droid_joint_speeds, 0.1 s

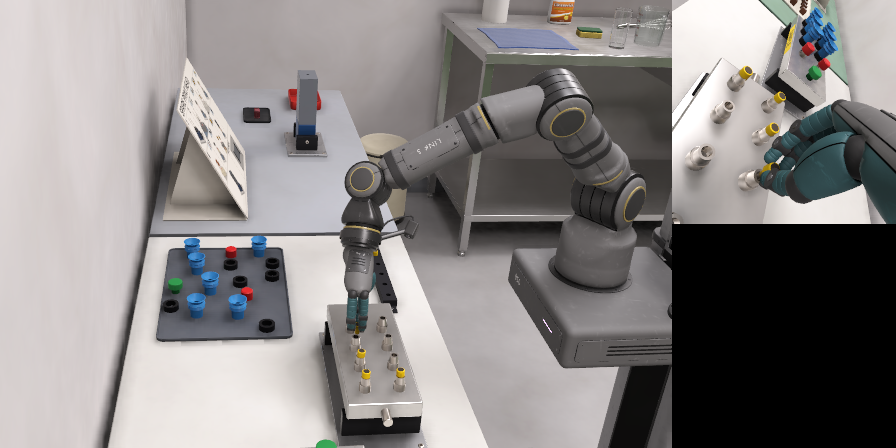R joints -33 38 -33 92 -113 -58 77, 520 168 126, 0 -1 -100, 31 95 -1, 5, tips 13 32 105, 20 49 105, 5 49 105. Torso joints 547. Base. Camera 720 1181 812, -14 -88 -45, -99 13 5

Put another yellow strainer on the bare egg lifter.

[0.02, 0.05, 0.03, 0.02, 0.06, 0.04, -0.07, 1.00, 0.000, 0.000, 0.000, 0.000, 0.000, 0.000, 0.000, 0.000, 0.000, 0.000, 0.000, 0.000, 0.00]
